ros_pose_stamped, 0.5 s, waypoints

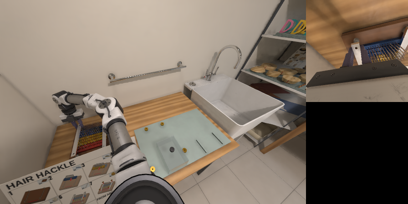R 747 402 836, -17 -2 -98, 16 -99 -1, 21. Base. Camera 253 -15 1418, 74 -14 -66, -18 -98 0
pose: {position: {x: 0.7466, y: 0.4017, z: 0.8360}, orientation: {x: 0.993, y: 0.082, z: -0.088, w: 0.004}}
gripper: {position: 0.0212}
base: {forward: 0.0000, left: 0.0000, turn_left: 0.000}

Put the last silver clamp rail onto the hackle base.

pose: {position: {x: 0.7461, y: 0.4005, z: 0.8117}, orientation: {x: 0.993, y: 0.082, z: -0.090, w: 0.005}}
gripper: {position: 0.0002}
base: {forward: -0.0001, left: -0.0001, turn_left: 0.000}
